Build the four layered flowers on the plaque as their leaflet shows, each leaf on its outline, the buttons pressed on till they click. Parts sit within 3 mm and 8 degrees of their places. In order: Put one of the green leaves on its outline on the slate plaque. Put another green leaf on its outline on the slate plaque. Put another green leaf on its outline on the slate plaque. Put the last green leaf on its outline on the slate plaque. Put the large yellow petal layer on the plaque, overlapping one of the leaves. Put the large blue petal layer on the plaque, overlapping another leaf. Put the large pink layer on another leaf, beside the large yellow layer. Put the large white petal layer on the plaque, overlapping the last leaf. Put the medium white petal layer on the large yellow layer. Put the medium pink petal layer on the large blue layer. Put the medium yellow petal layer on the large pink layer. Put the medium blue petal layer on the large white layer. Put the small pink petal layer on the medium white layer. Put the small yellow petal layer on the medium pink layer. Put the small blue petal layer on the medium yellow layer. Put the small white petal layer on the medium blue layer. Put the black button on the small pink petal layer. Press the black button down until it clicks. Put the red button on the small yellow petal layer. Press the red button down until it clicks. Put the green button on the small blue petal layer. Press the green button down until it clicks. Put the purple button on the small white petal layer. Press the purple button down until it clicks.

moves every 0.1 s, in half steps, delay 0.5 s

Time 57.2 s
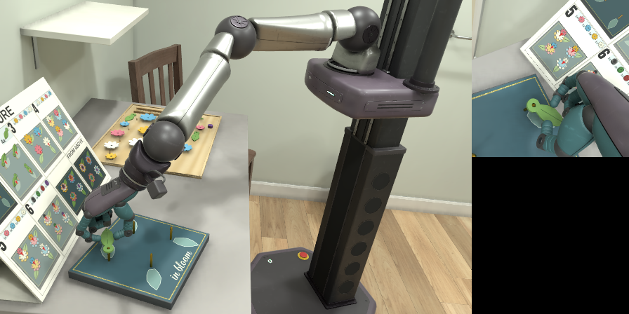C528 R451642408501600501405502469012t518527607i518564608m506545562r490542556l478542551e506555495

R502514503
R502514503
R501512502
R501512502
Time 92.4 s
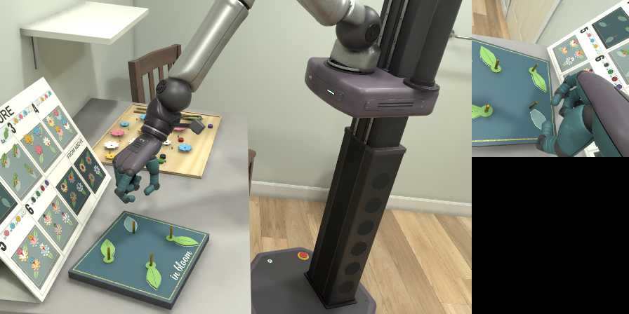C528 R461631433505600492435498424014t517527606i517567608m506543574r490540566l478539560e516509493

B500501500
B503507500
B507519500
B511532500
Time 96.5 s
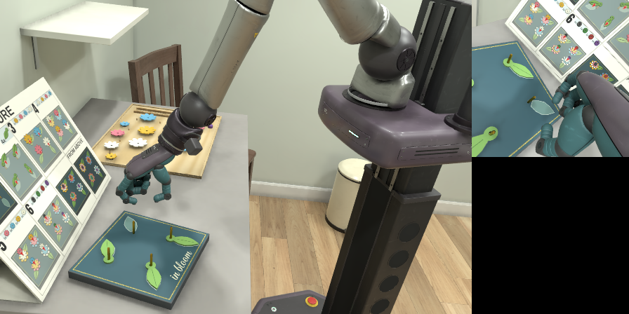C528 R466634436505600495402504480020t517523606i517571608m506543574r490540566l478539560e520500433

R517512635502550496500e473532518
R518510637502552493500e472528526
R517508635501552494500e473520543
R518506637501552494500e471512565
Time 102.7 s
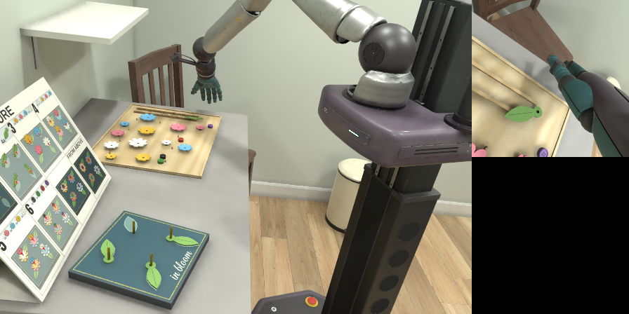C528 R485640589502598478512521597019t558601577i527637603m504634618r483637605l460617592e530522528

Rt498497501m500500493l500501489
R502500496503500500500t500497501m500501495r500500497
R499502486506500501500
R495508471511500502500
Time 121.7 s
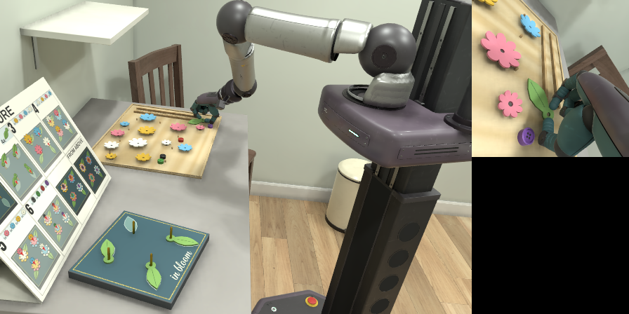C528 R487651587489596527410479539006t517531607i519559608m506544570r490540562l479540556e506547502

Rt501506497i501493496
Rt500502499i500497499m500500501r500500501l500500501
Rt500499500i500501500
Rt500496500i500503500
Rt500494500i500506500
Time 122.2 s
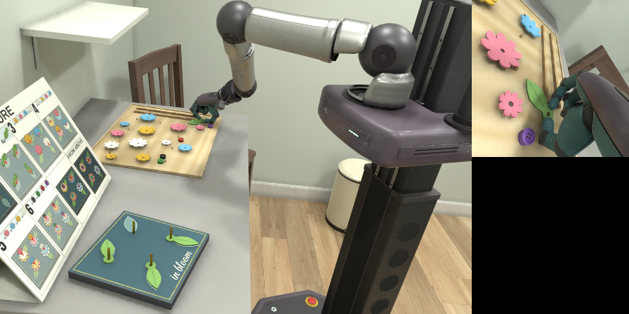C528 R486651587489596527410479539005t517531607i519559609m506544565r491540558l479540553e506547502

Rt499492500i498512500m500500504r500500502l500499502
Rt499494500i498510499m500500506r500500504l500499504
Rt499495500i498506499m500500506r500499504
Rt500497499m500500504l501500504
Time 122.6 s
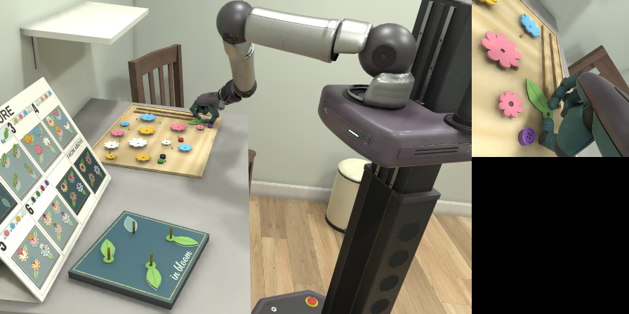C528 R486651587489596527410479539008t517529607i519561609m506544566r491540559l478540554e506547502

Rr500500502l500500502
Rl500500502
Rt500501500m500500501r499500502l500500501
R502494499r499500502
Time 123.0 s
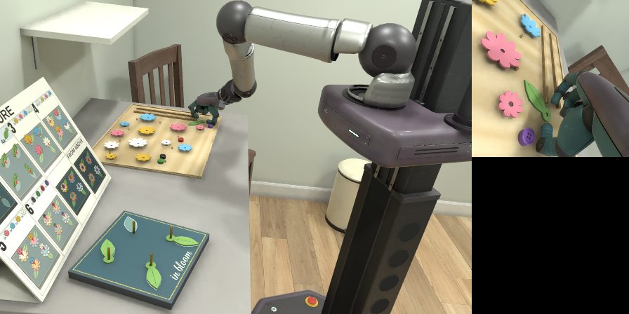C528 R486651587489596527410479539020t516523607i517571608m506544572r491540562l478539557e506547502

R502482499
R502470499500498500500r500501501
R502460499500488497500
R503460500499478496500
R503468500497466492500
R503478500497458490500
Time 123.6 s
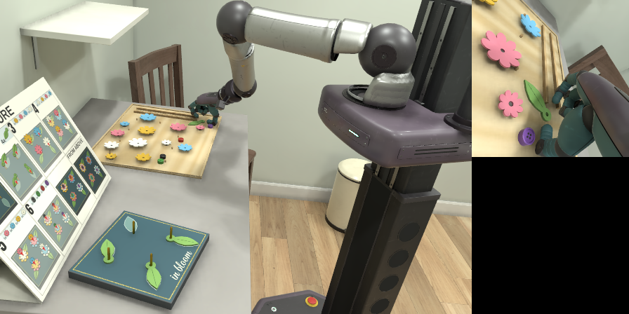C528 R487651587489596527410479539021t517522606i517572608m506544574r490539566l479539560e506547502

R502486499496452488500
R499492498499450488500
R499494498499448488500
R497494500499448488500
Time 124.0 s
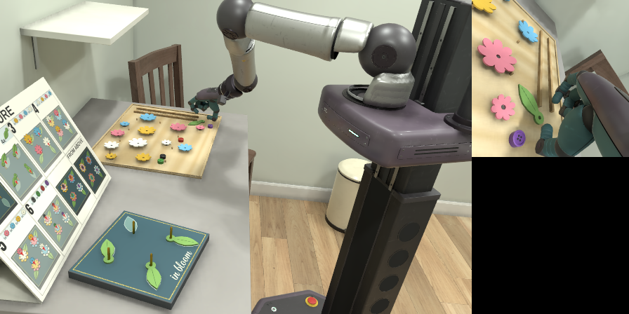C528 R486645587489596525407481531020t517522606i517572608m506544574r490540566l479539560e507543503

R497494500500448487500
R497494500500448487500
R498496497502450489500
R496496498502450489500e517528525
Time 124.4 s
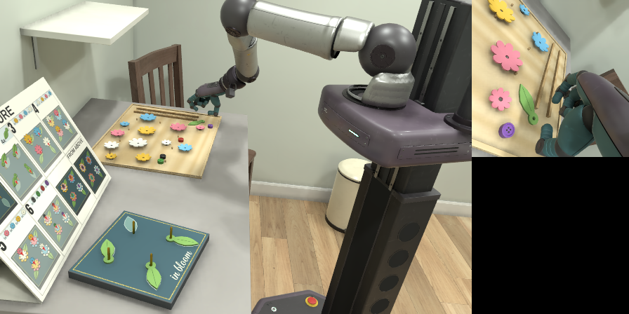C528 R486643587489597522401487509020t517522606i517572608m506544574r490540566l479539560e509544507

R496496498504450489500
R496498498504448489500
R496498498507448490500
R498498497507448490500
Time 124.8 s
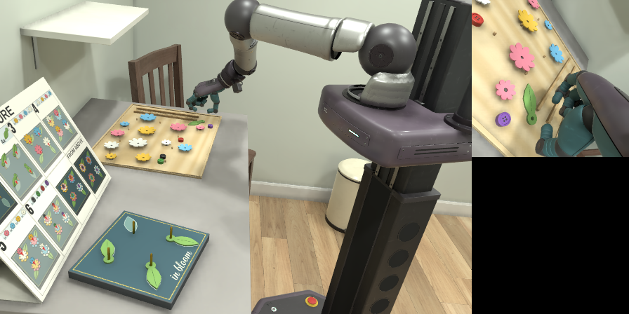C528 R485643586490598519402494481020t517522606i517572608m506544574r490540566l479539560e512547512

R496498498507450490500
R498498497507450490500e515524516
R498498497508450491500
R498498497508448491500
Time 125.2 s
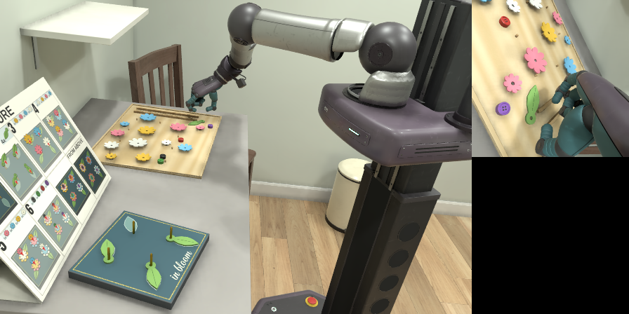C528 R484643586491598519412501452020t517522606i517572608m506544574r490540566l479539560e514551515

R496496498510448493500
R496498498510448493500
R496500498511450494500
R498500497511450494500
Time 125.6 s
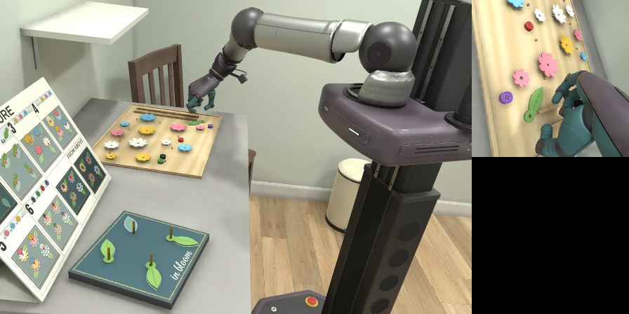C528 R483643586491598520427507432020t517522606i517572608m506544574r490540566l479539560e516554518

R498498497510450497500e512520509
R498498497510448497500
R498498497512448499500
R498500497512450499500
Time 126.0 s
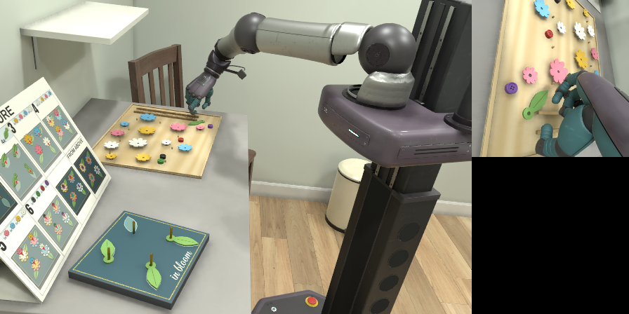C528 R482642586489597523452515414020t517522606i517572608m506544574r490540566l479539560e518557521

R496498498512454499500
R496498498510460500500
R499498498507468500500
R500498497506478501500
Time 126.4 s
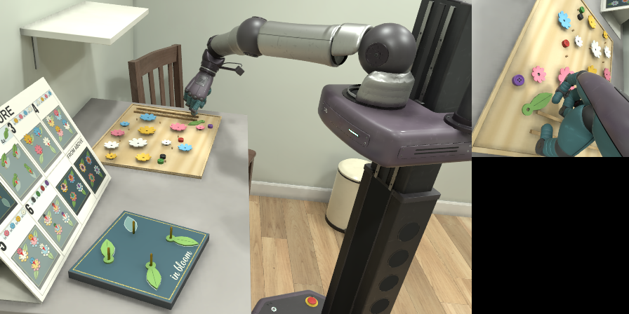C528 R481642586485596525474520406020t517522606i517572608m506544574r490540566l479539560e520560522

R502498499
R502498499503494500500
hold
hold
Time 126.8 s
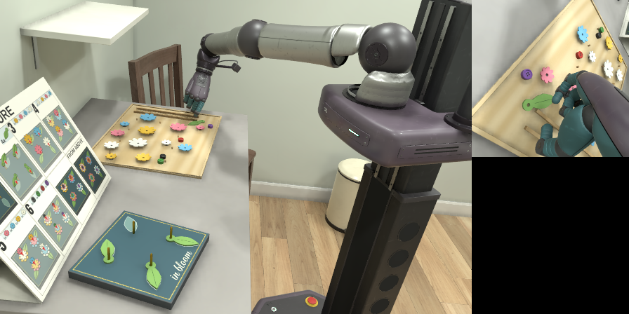C528 R480643586479594526497526403020t517522606i517572608m506544574r490540566l479539560e520561522

hold
R503498498500506500500t500501500
R503498498499512498500t500503499i500497499m500500499r500500499l500500499
R503498498497524500500t500502500i500497500m499500500r500500499l501500500
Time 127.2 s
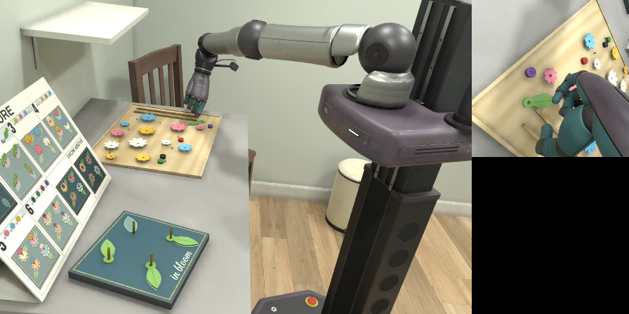C528 R480643586477594526505528404020t517522606i517572608m506544574r490540566l479539560e520561522

R503498498496534498500t500502499i500497499m500500499l500500499
R503500498496544498500t500499500i500500501m500500501r500500501l501500500
R503500498495550496500t500502500i500498499m500500499r500500499e489498488
R504500499495552496500t500499501i500500501m500500501r500500501l500500501
R506500498493552498500t500500501
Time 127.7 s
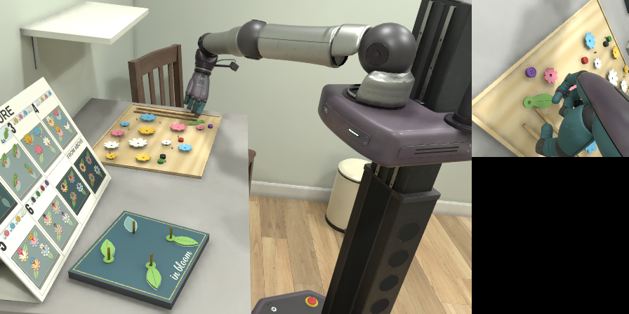C528 R480643586479594527500527404017t517524606i517569607m506544574r490540566l479539559e520560521

R504500499494552499500
R504500499494554499500
R503500498494554499500
R504498499494554499500e486492481
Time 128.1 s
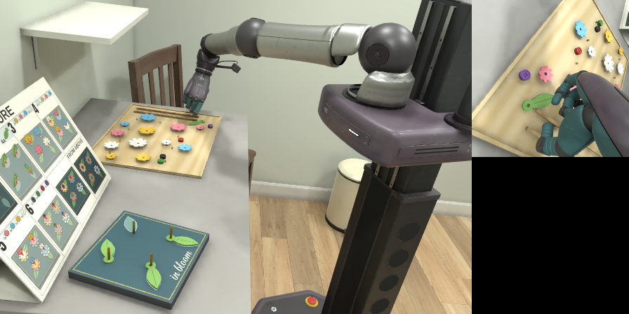C528 R481643586487595528477525406016t517525606i517568607m506543574r490540565l479539559e518559519

R504498499494552499500
R504500499494552502500
R504500499494552502500
R506500501494554502500
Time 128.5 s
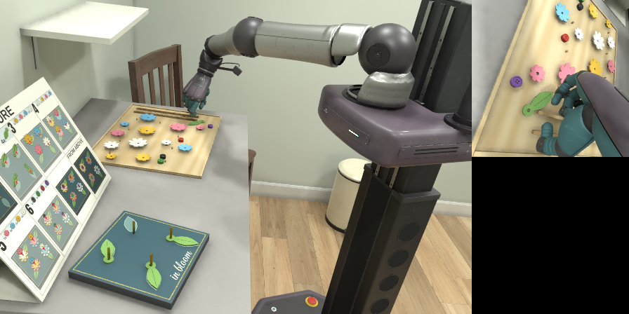C528 R481643586495596528454523414017t517525607i517569608m506543575r490540566l478539560e516558517

R504500499494554502500
R503500500494554502500e487488480
R504498502495552504500
R506498501497552502500
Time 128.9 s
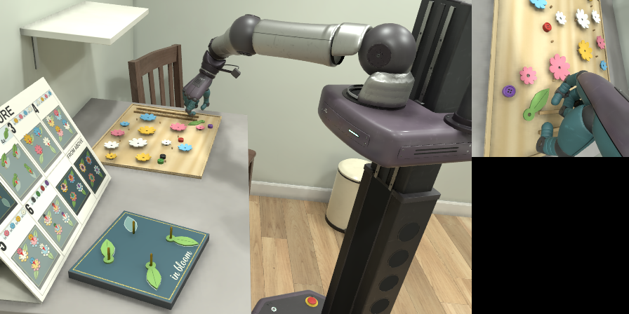C528 R482643586504597524429520432017t517525607i517569608m506543575r490540566l478539560e514556515

R506498501495552504500
R507500500495554504500e485494476
R506500501495554504500
R506500501495552504500
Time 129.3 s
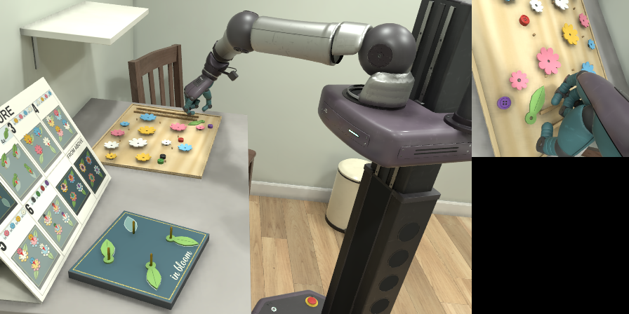C528 R483644586509598520414517452017t517525607i517569608m506543575r490540566l478539560e512554512

R506500501496552505500
R504500499496552505500
R504500499498554504500
R507500500498554504500e485488471
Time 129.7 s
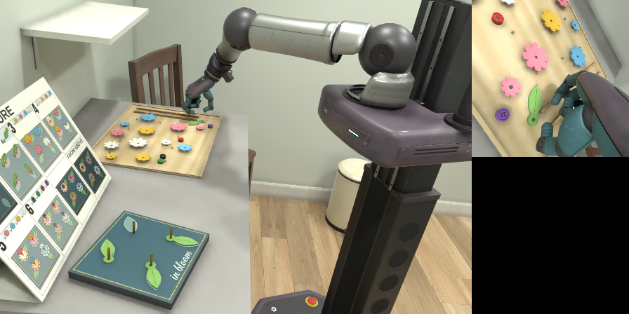C528 R483644586512598514404515478017t517525607i517569608m506543575r490540566l478539560e510552508

R507498500499554506500
R508498501499552506500
R507500500499552506500e486496468
R506500501499552506500
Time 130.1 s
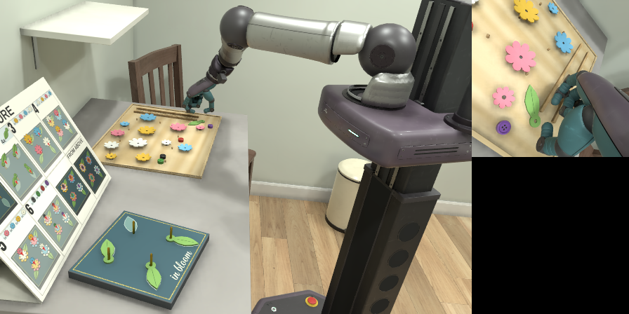C528 R484644586513599508401512505017t517525607i517569608m506543575r490540566l478539560e508550505

R507500500499552506500
R507498500500554507500
R507500500500554507500
R507500500502554506500
